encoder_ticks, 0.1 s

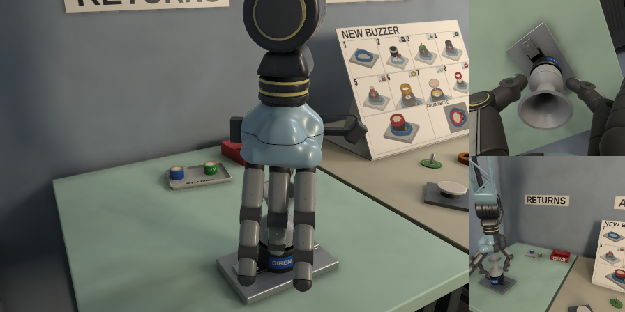R joints 60 35 65 138 -56 39 -99, 481 -39 76, 1 0 -100, -84 54 0, 62, tips 0 -44 176, 30 122 159, 0 41 178, -30 122 159. Torso joints 477. Camera 90 199 374, 84 -37 -39, -41 -91 -2
2736,2450,2783,3620,1412,2493,917,62,0,-44,176,30,122,159,0,41,178,-30,122,159,477

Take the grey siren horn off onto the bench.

2693,2405,2722,3621,1471,2448,1147,62,0,-44,176,30,125,157,0,41,178,-30,124,157,478
